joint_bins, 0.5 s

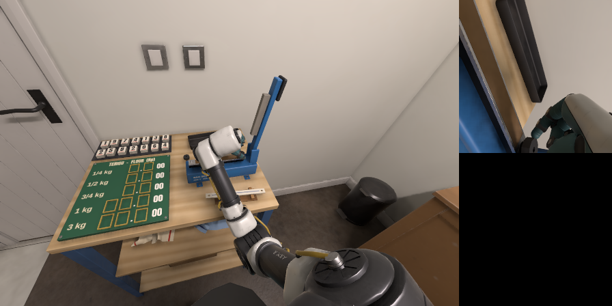R joints 30 9 108 -30 -96 -14, 495 -401 99, -14 -60 -79, 97 -23 0, 18, tips 16 24 124, 15 69 125, 7 44 71, -10 41 62, -22 40 56. Torso joints 270. Base. Head -35 37. Camera 112 -52 555, 59 -45 -67, -56 -82 5

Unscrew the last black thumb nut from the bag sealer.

129 122 126 111 120 137 46 128 128 128 128 128 128 128 128 128 128 128 130 128 127 130 128 128 128 128 128 128
